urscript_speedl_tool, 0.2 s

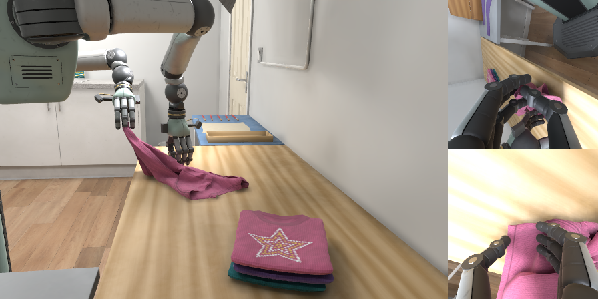R -155 362 1165, 1 100 -1, 60 -1 -80, 44, tips 0 -32 145, 23 30 146, 0 30 146, -23 30 146. L -318 235 1120, 21 62 -76, -17 78 60, 0, tips 0 4 142, 23 4 143, 0 -14 149, -23 4 143. Base. Camera 398, 1 27 96, 100 -3 0

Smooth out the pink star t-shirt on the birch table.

speedl(in_tool([-0.007, 0.010, 0.039, 0.02, 0.00, -0.02]), a=5) # right
rq_move(158) # right
set_thumb([0.000, -0.007, 0.000]) # right
set_index([0.000, 0.005, 0.000]) # right
set_middle([0.000, 0.005, 0.000]) # right
set_ring([0.000, 0.000, 0.000]) # right
speedl(in_tool([0.000, 0.000, 0.000, 0.00, 0.00, 0.00]), a=5) # left
rq_move(255) # left
set_thumb([0.000, 0.000, 0.000]) # left
set_index([0.000, 0.000, 0.000]) # left
set_middle([0.000, 0.000, 0.000]) # left
set_ring([0.000, 0.000, 0.000]) # left
set_base([0.000, 0.000, 0.00])
